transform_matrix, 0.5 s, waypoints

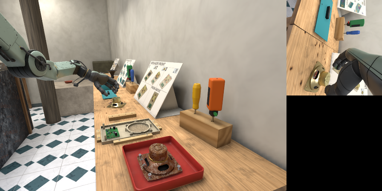R 319 644 85, 64 -37 -67, 50 87 0, 67, tips 20 13 149, 27 99 150, 5 99 150, -16 100 146. Base. Camera 514 -307 310, 1 97 -26, 100 -2 -4
matrix: -0.582 0.498 0.643 0.319 0.332 0.867 -0.371 0.644 -0.742 -0.003 -0.670 0.085; gripper: 0.067; thumb: 0.020 0.013 0.149; index: 0.027 0.099 0.150; middle: 0.005 0.099 0.150; ring: -0.016 0.100 0.146
base: 0.000 0.000 0.000

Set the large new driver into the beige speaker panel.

matrix: -0.578 0.498 0.646 0.349 0.335 0.867 -0.369 0.627 -0.744 0.004 -0.668 0.043; thumb: 0.020 0.012 0.149; ring: -0.016 0.099 0.146
